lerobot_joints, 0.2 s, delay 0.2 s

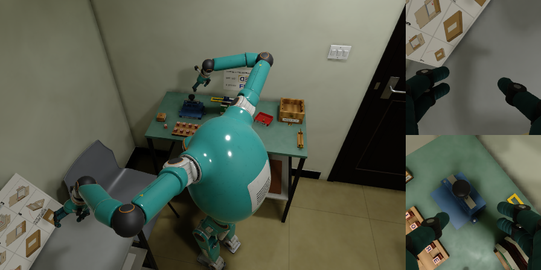R joints 59 107 -45 124 79 -69 144, 444 -434 230, 45 -19 -87, -20 -97 11, 60, tips 0 -39 146, 12 37 146, -12 38 147. L joints 78 130 -80 125 -107 59 -89, 340 597 225, 36 43 -83, -33 -78 -54, 60, tips 0 40 145, 12 -38 147, -12 -38 146. Torso joints 469. Base. Camera -471 708 1257, 44 -55 -70, -81 -59 -4
{"right_j1.pos": 59.4, "right_j2.pos": 107.3, "right_j3.pos": -44.5, "right_j4.pos": 124.1, "right_j5.pos": 78.7, "right_j6.pos": -68.9, "right_j7.pos": 143.6, "right_grip.pos": 47, "right_thumb_x.pos": 0.0, "right_thumb_y.pos": -39.4, "right_thumb_z.pos": 145.9, "right_index_x.pos": 11.5, "right_index_y.pos": 37.5, "right_index_z.pos": 146.1, "right_middle_x.pos": -11.5, "right_middle_y.pos": 37.7, "right_middle_z.pos": 146.8, "left_j1.pos": 77.8, "left_j2.pos": 129.8, "left_j3.pos": -80.1, "left_j4.pos": 125.0, "left_j5.pos": -107.5, "left_j6.pos": 58.7, "left_j7.pos": -88.6, "left_grip.pos": 48, "left_thumb_x.pos": 0.0, "left_thumb_y.pos": 39.6, "left_thumb_z.pos": 145.0, "left_index_x.pos": 11.5, "left_index_y.pos": -37.8, "left_index_z.pos": 146.6, "left_middle_x.pos": -11.5, "left_middle_y.pos": -38.0, "left_middle_z.pos": 146.3, "t1.pos": 468.6, "forward.pos": 0.0, "left.pos": 0.0, "turn_left.pos": 0.0}

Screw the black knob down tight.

{"right_j1.pos": 58.9, "right_j2.pos": 109.0, "right_j3.pos": -44.5, "right_j4.pos": 125.5, "right_j5.pos": 78.4, "right_j6.pos": -67.4, "right_j7.pos": 144.7, "right_grip.pos": 48, "right_thumb_x.pos": 0.0, "right_thumb_y.pos": -39.3, "right_thumb_z.pos": 146.0, "right_index_x.pos": 11.5, "right_index_y.pos": 38.4, "right_index_z.pos": 146.2, "right_middle_x.pos": -11.5, "right_middle_y.pos": 38.0, "right_middle_z.pos": 146.8, "left_j1.pos": 77.8, "left_j2.pos": 129.8, "left_j3.pos": -80.1, "left_j4.pos": 125.0, "left_j5.pos": -107.5, "left_j6.pos": 58.7, "left_j7.pos": -88.6, "left_grip.pos": 48, "left_thumb_x.pos": 0.0, "left_thumb_y.pos": 39.5, "left_thumb_z.pos": 145.0, "left_index_x.pos": 11.5, "left_index_y.pos": -37.9, "left_index_z.pos": 146.5, "left_middle_x.pos": -11.5, "left_middle_y.pos": -37.5, "left_middle_z.pos": 146.4, "t1.pos": 468.5, "forward.pos": 0.0, "left.pos": 0.0, "turn_left.pos": 0.0}
